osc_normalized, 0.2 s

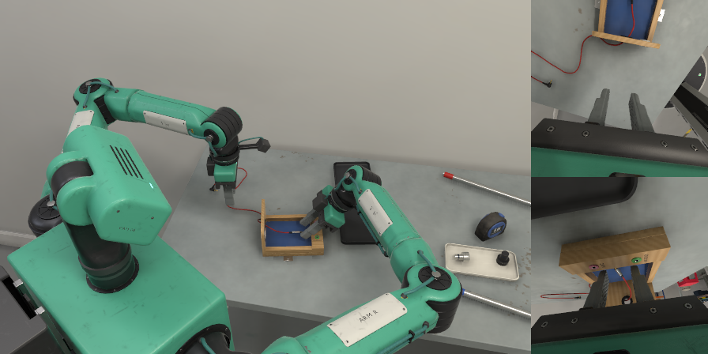R 576 64 40, -44 47 -76, -72 -69 -1, 34. L 446 198 168, -1 0 -100, -72 -70 1, 30. Base. Camera -95 -530 1047, 50 54 -68, 71 -71 -5

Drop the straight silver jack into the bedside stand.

[0.044, -0.047, 0.141, 0.018, 0.005, 0.000, 0.38, 0.000, 0.000, 0.000, 0.000, 0.000, 0.000, 0.45, 0.000, 0.000, 0.000]
